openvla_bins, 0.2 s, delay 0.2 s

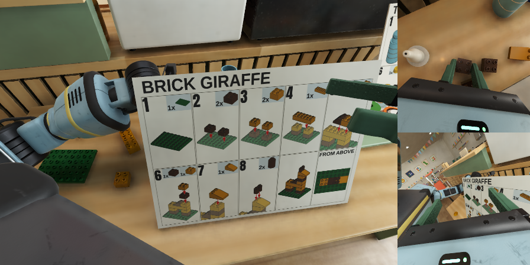R 168 -35 215, -93 -23 29, 37 -44 82, 110. L -55 -43 580, 25 24 94, 87 38 -33, 35. Base. Camera 436, 0 -65 -76

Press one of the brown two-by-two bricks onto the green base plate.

129 131 127 128 135 125 255 126 123 124 128 128 128 0 128 128 128
